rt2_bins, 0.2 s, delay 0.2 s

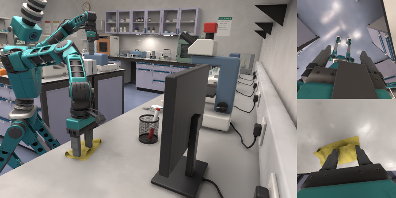R 348 -656 19, 0 0 -100, -61 -79 0, 56. L 410 -11 316, 0 0 -100, 0 -100 0, 94. Camera 363 -1320 388, 31 91 -27, 95 -30 5

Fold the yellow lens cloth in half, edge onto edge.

0 128 128 125 128 128 128 115 128 128 128 128 128 128 0
